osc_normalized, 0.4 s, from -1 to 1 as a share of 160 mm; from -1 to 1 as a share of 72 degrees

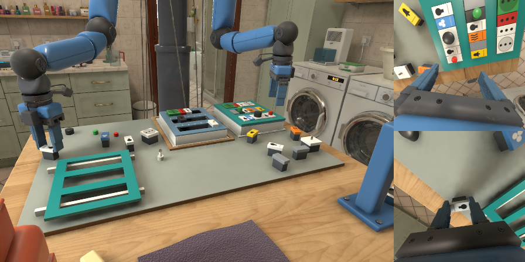R 493 -383 52, 0 0 -100, 37 93 0, 44. L 330 350 123, 0 0 -100, -98 17 0, 94. Base. Camera 1164 -70 386, -90 14 -41, 14 99 2

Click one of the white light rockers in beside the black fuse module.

[0.000, 0.000, 0.029, 0.000, 0.000, 0.000, 0.35, 0.000, 0.000, 0.000, 0.000, 0.000, 0.000, -1.00, 0.000, 0.000, 0.000]
